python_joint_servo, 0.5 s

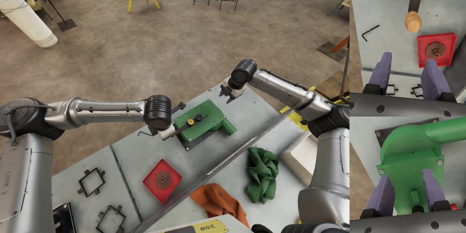R joints 71 57 -75 99 80 -90 -72, 525 -344 238, 0 0 -100, -92 -39 0, 44. L joints 88 20 -92 119 87 -89 32, 379 6 288, 0 0 -100, -92 -38 0, 46. Torso joints 406. Base. Camera 220 -11 753, 42 -8 -90, -18 -98 0
right.servo_j([1.236, 1.001, -1.314, 1.734, 1.390, -1.572, -1.260])
right.gripper.move(0.044)
left.servo_j([1.533, 0.347, -1.600, 2.084, 1.520, -1.552, 0.562])
left.gripper.move(0.046)
torso.move(0.406)
base.move(0.000, 0.000, 0.000)

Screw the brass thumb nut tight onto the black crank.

finish()
